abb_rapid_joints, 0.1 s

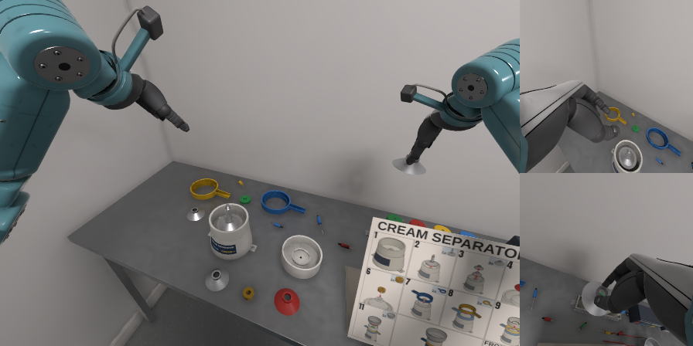R joints 79 36 -39 91 38 -108 60, 596 -295 373, 8 12 -99, 85 -53 0, 10, tips 15 30 124, 15 65 125, 7 44 63. L joints 82 40 -36 121 48 -115 105, 516 213 464, 44 -44 -78, -71 -71 0, 17, tips 15 -25 124, 15 -69 125, 7 -44 74. Torso joints 343. Base. Head 6 35. Camera 144 10 616, 81 9 -57, 11 -99 0
T_ROB_R: MoveAbsJ [79.1,36.1,-39.1,91.2,37.8,-107.8,59.9], vmax, fine, tool0;
T_ROB_R: g_MoveTo 9.7;
T_ROB_R: Set_thumb [15.1,30.1,124.0];
T_ROB_R: Set_index [15.0,65.0,124.9];
T_ROB_R: Set_middle [6.6,44.5,63.0];
T_ROB_L: MoveAbsJ [82.2,39.8,-35.6,120.9,47.7,-114.9,104.9], vmax, fine, tool0;
T_ROB_L: g_MoveTo 16.5;
T_ROB_L: Set_thumb [14.5,-24.6,124.3];
T_ROB_L: Set_index [15.2,-68.6,125.3];
T_ROB_L: Set_middle [6.6,-43.7,74.1];
Set_torso [342.7];
Set_base [0.0,0.0,0.0];
Set_head [6.3,35.0];

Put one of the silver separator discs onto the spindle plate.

T_ROB_R: MoveAbsJ [79.0,36.2,-38.9,91.2,37.9,-107.7,59.7], vmax, fine, tool0;
T_ROB_R: g_MoveTo 0.0;
T_ROB_R: Set_thumb [16.4,40.0,121.2];
T_ROB_R: Set_index [16.5,54.1,122.0];
T_ROB_R: Set_middle [6.6,44.5,62.9];
T_ROB_L: MoveAbsJ [82.4,39.5,-35.8,120.9,47.6,-115.1,105.0], vmax, fine, tool0;
T_ROB_L: g_MoveTo 16.2;
T_ROB_L: Set_thumb [14.7,-24.8,124.4];
T_ROB_L: Set_index [15.2,-69.1,125.3];
T_ROB_L: Set_middle [6.6,-43.6,73.9];
Set_base [3.5,52.0,0.1];
Set_head [6.4,35.0];
